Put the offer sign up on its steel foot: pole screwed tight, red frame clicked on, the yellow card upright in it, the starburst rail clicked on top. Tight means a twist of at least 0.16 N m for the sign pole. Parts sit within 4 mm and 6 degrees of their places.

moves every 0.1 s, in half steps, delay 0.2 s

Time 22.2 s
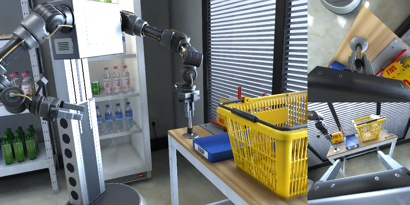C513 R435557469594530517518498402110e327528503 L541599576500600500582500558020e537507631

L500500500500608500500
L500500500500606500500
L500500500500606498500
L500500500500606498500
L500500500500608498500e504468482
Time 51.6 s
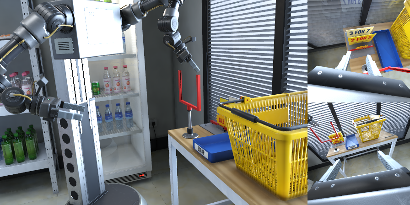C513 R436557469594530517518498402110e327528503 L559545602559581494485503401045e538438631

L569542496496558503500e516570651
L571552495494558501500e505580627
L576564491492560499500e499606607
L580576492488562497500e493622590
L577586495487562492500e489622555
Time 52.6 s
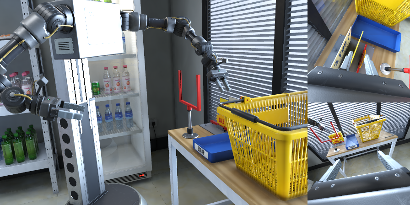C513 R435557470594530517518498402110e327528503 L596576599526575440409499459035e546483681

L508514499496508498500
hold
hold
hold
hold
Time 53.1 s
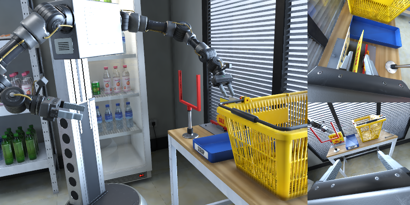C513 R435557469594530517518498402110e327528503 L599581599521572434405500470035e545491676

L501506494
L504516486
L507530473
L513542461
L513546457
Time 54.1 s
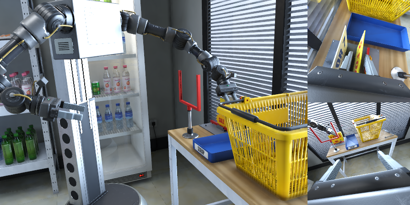C513 R435557469594530517518498402110e327528503 L602594588521573434405500470035e544503660

L500500500
L500500500500500500464
hold
hold
hold
hold
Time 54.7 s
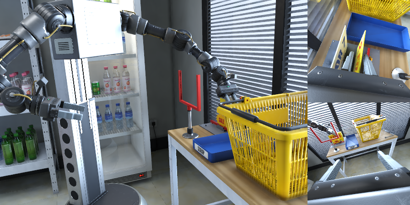C513 R435557469594530517518498402110e327528503 L603594587521573435405500470022e543504658

hold
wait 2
L500486500
L500468500
L500438500
L498414502
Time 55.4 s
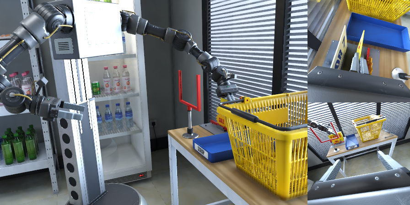C513 R435557469594530517518498402110e327528503 L603594587521573435405500470002e543504659

L492390499
L480380496
L467376490
L454380484
L440388481e497416538
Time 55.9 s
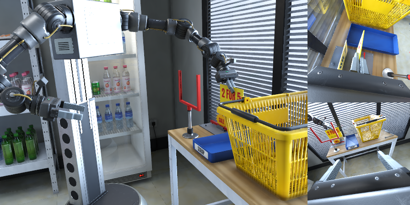C513 R435557469594530517518498402110e327528503 L601571587522572435405501469002e548485669

L430394477
L425398475
L423398474
L423398474
L424400477e489434505
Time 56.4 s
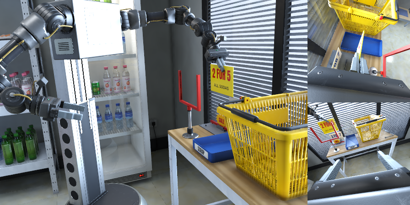C513 R435557469594530517518498402110e327528503 L586542582522572435405501469002e547465679

L425400475e488430497
L423400472e487432492
L417408472e486434484
L409420471e485434474
L407456470
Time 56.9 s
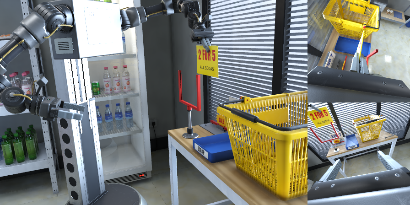C513 R435557469594530517518498402110e327528503 L566516576521572434405501470002e544448681

L411490471500500500500
L438514478
L467520488
L488514497
hold
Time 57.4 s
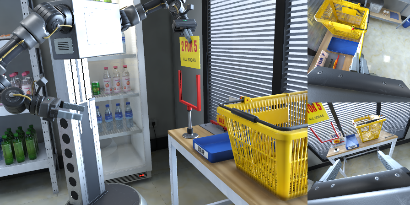C513 R435557469594530517518498402110e327528503 L544506569522572435405501469002e542438672

L500500502
hold
L500502500
L502512498
L504524499
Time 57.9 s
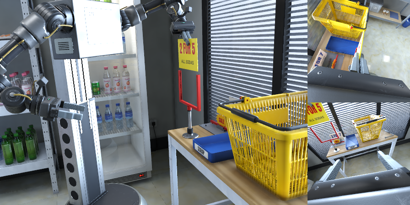C513 R435557469594530517518498402110e327528503 L543508568521572434405501470002e543439671

L502534500
L502542502
L500554500e511534493
L500568500e513544492
L500584500e515558490
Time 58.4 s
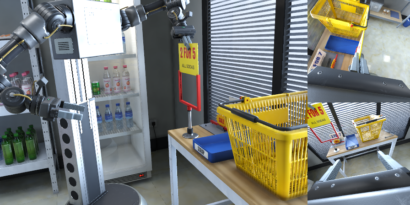C513 R435557469594530517518498402110e327528503 L543515568521572434405501470002e544443670

L500594500
L500600502
L500596502
L500582502
L500560500500500500500
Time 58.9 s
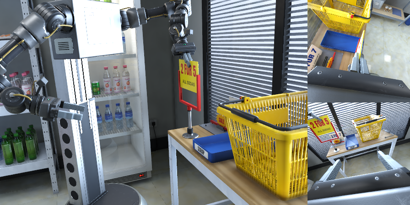C513 R435557469594530517518498402110e327528503 L543539568521573435405501470002e548464668

L498538500
L498526500
L500512502e502504498
L500504502
hold
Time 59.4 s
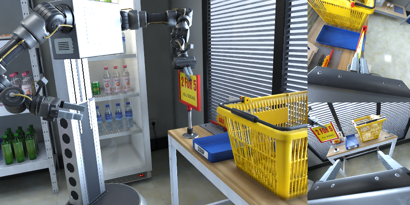C513 R435557469594530517518498402110e327528503 L543552568521573435405501470002e549472667

hold
L500502500500500500532
hold
hold
hold
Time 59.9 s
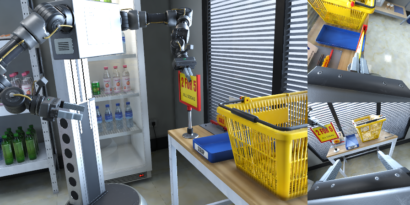C513 R435557469594530517518498402110e327528503 L543552568521572435405501470003e549472667

hold
hold
hold
hold
L497488506
L496474516
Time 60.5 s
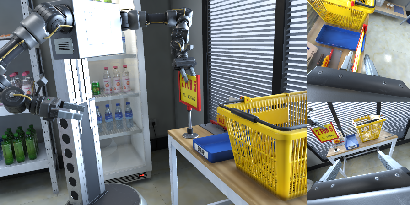C513 R435557469594530517518498402110e327528503 L543552568521572434405501470034e549472667

L494448530
L499434542
L533450556
L573480565502500500500e482482582
L601508567e480500578
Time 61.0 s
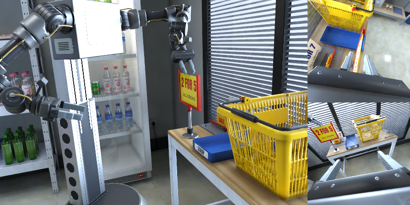C513 R435557469594530517518498402110e327528503 L543541575521572434405501470034e548465673

L607530561e485516557
L598556552
L583578544
L562600534502500500500
L547610524
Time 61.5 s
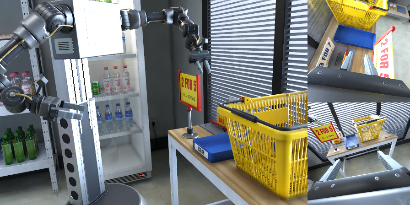C513 R435557469594530517518498402110e327528503 L567548590521573435405501470034e544467690

L535618514
L529624512e505572460
L525626509500500500500e502576454
L525624509
L521612509
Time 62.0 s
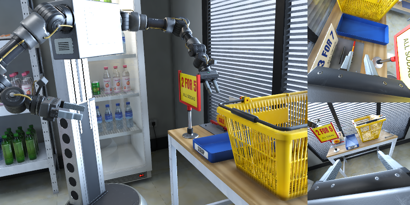C513 R435557469594530517518498402110e327528503 L579581596520574436404500470034e545487683

L517598506
L512568503
L508544501
L504520500
hold
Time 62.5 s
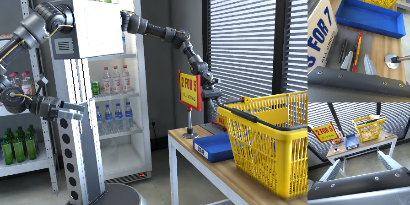C513 R436557469594530517518498402110e327528503 L584602598520574435404500470034e542503675

hold
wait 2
L501506494
L504516486
L507530473
L511542463502498502500
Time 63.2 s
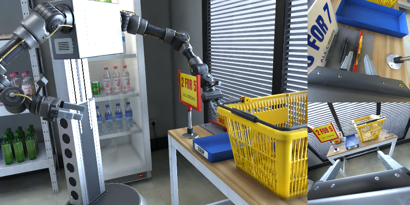C513 R435557469594530517518498402110e327528503 L584604597521574436405501470034e542505673

L511544459
L511542463
L507530475
L504520484
L503508492
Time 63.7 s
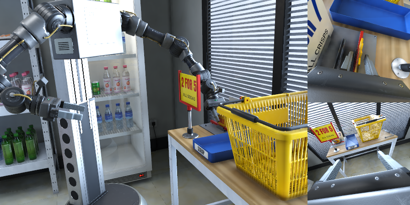C513 R435557469594530517518498402110e327528503 L587615588520574436405499470034e537517658

hold
hold
L500500500500500500466
hold
L500500500
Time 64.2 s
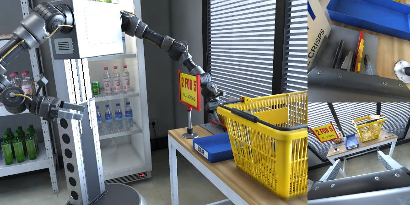C513 R435557469594530517518498402110e327528503 L587617587520574436405500469034e536518656

hold
hold
hold
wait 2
L500488500
L500472500
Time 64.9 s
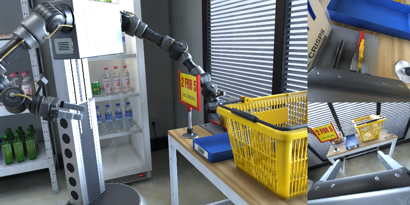C513 R435557469594530517518498402110e327528503 L587617587520574436405500470003e536519656

L500446500
L500422500
L496398500
L488386497
L479382493e524404549
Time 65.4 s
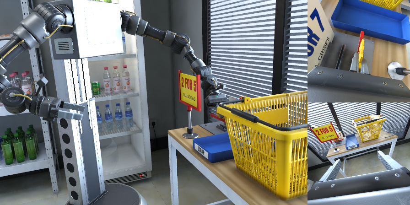C513 R435557469594530517518498402110e327528503 L587604586521574436405500469003e541509662

L469384490e519408539
L459386487
L452390484
L446392483
L446392483
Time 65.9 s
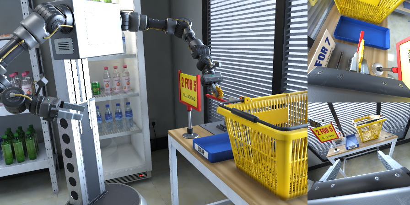C513 R435557469594530517518498402110e327528503 L579575584521574436405500469003e547486674

L446394483
L446394481e499430506
L446392481e498426498
L444396481e495424495
L434404480e494432487
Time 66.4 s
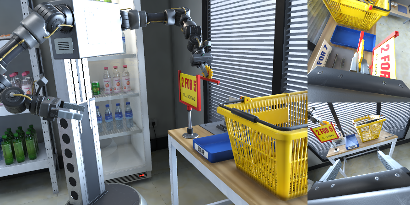C513 R435557469594530517518498402110e327528503 L565547580521574436405500469003e547469680

L426420477502500500500e495440475
L421454474
L423492472
L446516481
L473522491
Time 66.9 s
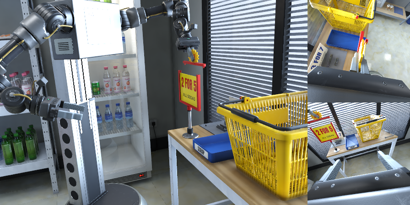C513 R435557469594530517518498402110e327528503 L547528574521575437405500469003e546453676

L490514497
hold
hold
L500500500
L500502500
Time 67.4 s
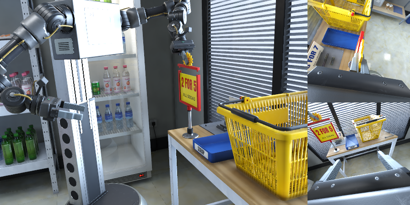C513 R436557469594530517518498402110e327528503 L542531572520575437405500469003e547454671

L502512500
L504524500500500498500
L504530502
L502530502
L500524500
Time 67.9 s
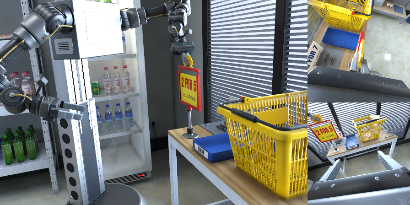C513 R435557469594530517518498402110e327528503 L542535572521575437405501469003e547456670

L500522502
L502524502
L502522500500500500500
hold
L502522500
hold
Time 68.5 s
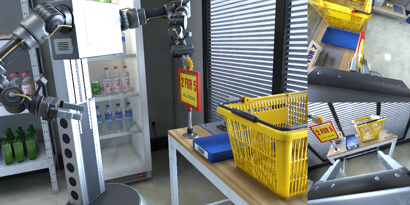C513 R435557469594530517518498402110e327528503 L542537572521574436405501469003e548460671

L502516500
L502510500
L502502500
L502496500
hold
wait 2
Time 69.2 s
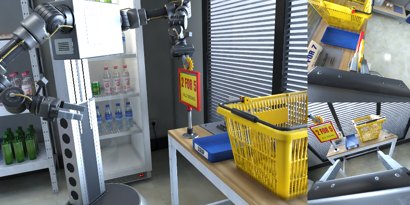C513 R435557469594530517518498402110e327528503 L542537572521574436405500470003e548460671

L500496500500500498531
hold
hold
hold
hold
hold
